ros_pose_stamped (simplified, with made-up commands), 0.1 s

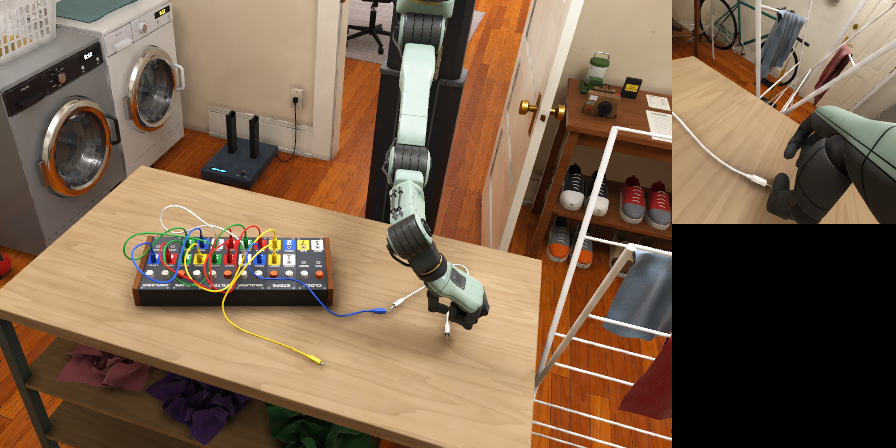R 701 248 68, -13 -2 -99, -4 100 -1, 13, tips 22 34 129, 23 79 131, 8 53 89, -14 48 80. Base. Camera 1662 220 993, -77 -20 -60, -30 95 6
pose: {position: {x: 0.7011, y: 0.2482, z: 0.0684}, orientation: {x: 0.020, y: -0.998, z: 0.007, w: 0.067}}
gripper: {position: 0.0130}
thumb: {thumb_x: 0.0223, thumb_y: 0.0337, thumb_z: 0.1288}
index: {index_x: 0.0232, index_y: 0.0789, index_z: 0.1306}
middle: {middle_x: 0.0081, middle_y: 0.0526, middle_z: 0.0891}
ring: {ring_x: -0.0136, ring_y: 0.0485, ring_z: 0.0795}
base: {forward: 0.0000, left: 0.0000, turn_left: 0.000}

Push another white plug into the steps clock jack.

pose: {position: {x: 0.6958, y: 0.2470, z: 0.0680}, orientation: {x: -0.082, y: -0.990, z: 0.069, w: 0.087}}
thumb: {thumb_x: 0.0224, thumb_y: 0.0334, thumb_z: 0.1286}
index: {index_x: 0.0236, index_y: 0.0789, index_z: 0.1305}
middle: {middle_x: 0.0081, middle_y: 0.0527, middle_z: 0.0893}
ring: {ring_x: -0.0136, ring_y: 0.0480, ring_z: 0.0796}
